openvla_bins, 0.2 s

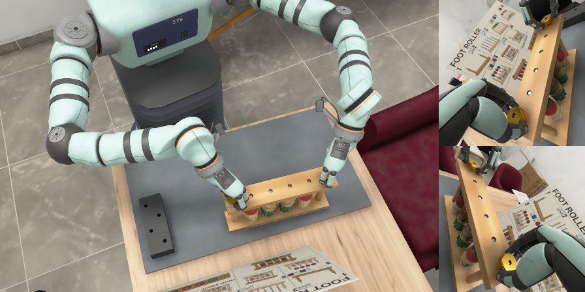R 32 121 984, 5 50 86, 73 57 -38, 22, tips 11 22 104, 18 57 105, 3 56 105. L 257 67 1002, 5 50 87, 36 -82 45, 22, tips 14 -23 104, 18 -58 106, 3 -56 105. Camera 1077, -5 -50 -86

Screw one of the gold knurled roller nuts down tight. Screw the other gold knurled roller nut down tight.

128 128 128 132 169 197 26 126 120 130 128 133 129 128 130 128 128 128 128 133 168 197 24 127 136 130 128 122 129 128 125 128
